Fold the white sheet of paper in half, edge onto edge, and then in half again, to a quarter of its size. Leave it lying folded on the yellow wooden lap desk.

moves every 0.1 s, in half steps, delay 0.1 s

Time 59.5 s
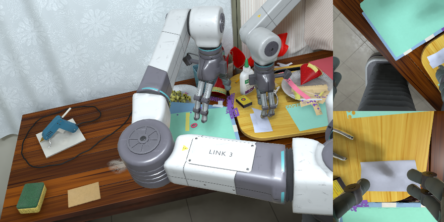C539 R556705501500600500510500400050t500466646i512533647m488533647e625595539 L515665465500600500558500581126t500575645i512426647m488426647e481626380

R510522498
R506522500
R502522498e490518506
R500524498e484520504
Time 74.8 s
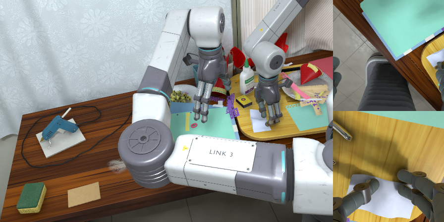C539 R559717501500600500535500406024t500479646i512520647m488520647e622599540 L515665465500600500558500581126t500575645i512426647m488426647e481626380

R500482500
R500482502
R502490504m500499499
R502498504
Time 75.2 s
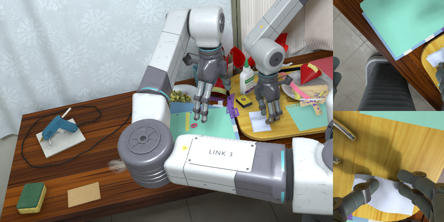C539 R559714502500600500535500406025t500478646i512520647m488521647e623598540 L515665465500600500558500581126t500575645i512426647m488426647e481626380

R502506502
R502510500
R500512498
R500510496
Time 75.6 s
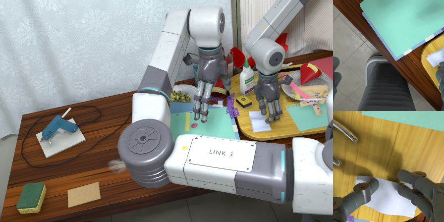C539 R559716503500600500535500406025t500478646i512520647m488520646e623599540 L515665465500600500558500581126t500575645i512426647m488426647e481626380

hold
hold
Rm500501501
Rt500500499
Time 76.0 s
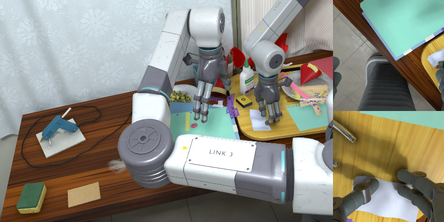C539 R559717503500600500535500406025t500478646i512520647m488520646e622599540 L515665465500600500558500581126t500575645i512426647m488426647e481626380

R502500498
R502502498
R502502498m500502501
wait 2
Ri500501500m500503501
R502504498
hold
Rt500501500m500504501
Rt500501501
Rt500502501i500498501m500500501
R502502498t500501500i500499500m500499500
Rt500505498i500495499m500496499
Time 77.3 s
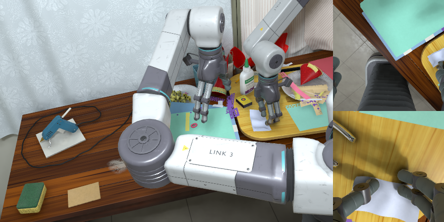C539 R559717503500600500535500406024t500479646i512520647m488520646e622599540 L515665465500600500558500581126t500575645i512426647m488426647e481626380

Rt500509497i500493498m500493498
Ri500493498
Ri500496499
Rt500505498i500497499m500494499
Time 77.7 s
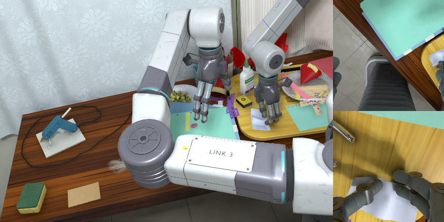C539 R559717503500600500535500406014t500484644i512514645m488517645e622599540 L515665465500600500558500581126t500575645i512426647m488426647e481626380

Rt500503499i500499500
Rt500500501m500498500
Rt500499501i500502501m500499501
Rt500498501m500500501
R500496498i500502501
R500490498t500498501
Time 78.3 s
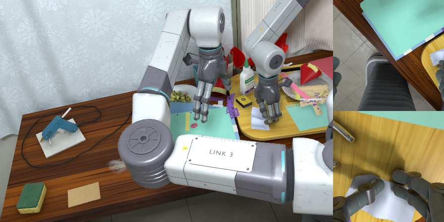C539 R559717502500600500535500406011t500486644i512514645m488514645e622599540 L515665465500600500558500581126t500575645i512426647m488426647e481626380

R502482500t500498501i500501501m500501501
R502478498t500497501i500502501m500502501
R502478498t500496501i500504501m500504501
R500482498t500495500i500505500m500505500
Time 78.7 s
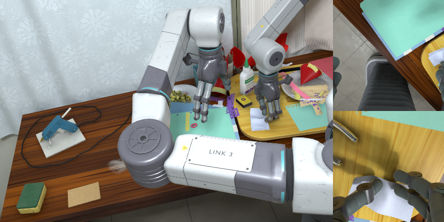C539 R559714503500600500535500406015t500483645i512515646m488515646e624598540 L515665465500600500558500581126t500575645i512426647m488426647e481626380

Rt500496500
R500494498i500503500m500503500
hold
hold
